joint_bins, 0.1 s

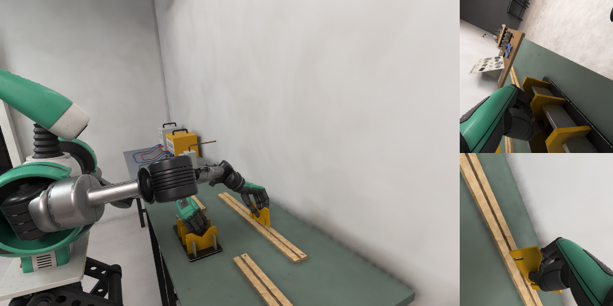R joints 105 23 -113 80 57 -58 45, 649 -101 88, 14 -38 -92, 94 34 1, 1, tips 16 40 124, 21 57 126, 4 55 125, -12 52 121, -28 53 109. L joints 38 28 -46 117 55 -72 -47, 426 -26 45, 39 -6 -92, 14 99 -1, 5, tips 15 -36 125, 22 -57 126, 4 -55 125, -12 -53 122, -27 -53 109. Torso joints 268. Base. Camera 216 -847 548, 40 88 -25, 90 -43 -8

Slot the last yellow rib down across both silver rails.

133 142 127 144 129 134 117 0 128 128 128 128 128 128 128 128 128 128 128 128 128 128 128 132 127 130 130 131 123 131 36 128 131 128 128 124 128 128 125 128 128 124 128 128 124 128 128 128 128 128
